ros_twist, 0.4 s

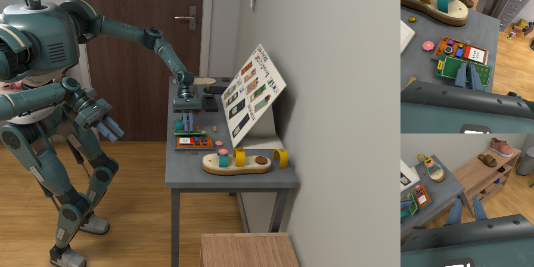R 445 -259 145, 81 -13 -57, -16 -99 0, 26. L 604 9 43, 30 -67 -68, -91 -41 0, 8. Base. Camera 908 -1060 749, -20 81 -55, 96 26 5

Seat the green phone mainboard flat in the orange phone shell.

right_twist: {linear: {x: 0.000, y: 0.000, z: 0.000}, angular: {x: 0.00, y: 0.00, z: 0.00}}
right_gripper: {position: 0.026}
left_twist: {linear: {x: 0.037, y: -0.017, z: 0.026}, angular: {x: 0.54, y: 0.19, z: -0.09}}
left_gripper: {position: 0.006}
cmd_vel: {linear: {x: 0.000, y: 0.000}, angular: {z: 0.000}}
